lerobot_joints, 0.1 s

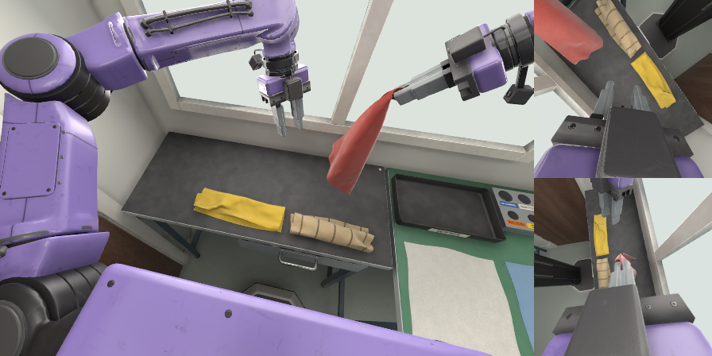R joints 137 55 59 96 -8 -82 -36, 509 -159 1213, 6 67 -74, 100 -1 7, 2. L joints 113 26 77 83 -18 -104 -53, 495 40 1105, -22 -25 -94, -65 76 -5, 34. Torso joints 776. Base. Head 12 58. Camera 118 14 1477, 52 11 -85, 21 -98 0
{"right_j1.pos": 136.7, "right_j2.pos": 54.8, "right_j3.pos": 58.9, "right_j4.pos": 95.8, "right_j5.pos": -7.6, "right_j6.pos": -82.1, "right_j7.pos": -36.3, "right_grip.pos": 2, "left_j1.pos": 112.7, "left_j2.pos": 26.3, "left_j3.pos": 77.3, "left_j4.pos": 83.2, "left_j5.pos": -18.4, "left_j6.pos": -103.7, "left_j7.pos": -53.4, "left_grip.pos": 36, "t1.pos": 775.8, "forward.pos": 0.0, "left.pos": 0.0, "turn_left.pos": 0.0, "pan.pos": 12.1, "tilt.pos": 58.1}

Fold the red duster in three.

{"right_j1.pos": 136.8, "right_j2.pos": 54.7, "right_j3.pos": 59.0, "right_j4.pos": 95.8, "right_j5.pos": -7.7, "right_j6.pos": -82.0, "right_j7.pos": -36.3, "right_grip.pos": 0, "left_j1.pos": 110.2, "left_j2.pos": 30.7, "left_j3.pos": 77.0, "left_j4.pos": 86.4, "left_j5.pos": -20.1, "left_j6.pos": -94.6, "left_j7.pos": -50.2, "left_grip.pos": 36, "t1.pos": 775.7, "forward.pos": 0.0, "left.pos": 0.0, "turn_left.pos": 0.0, "pan.pos": 12.0, "tilt.pos": 58.0}
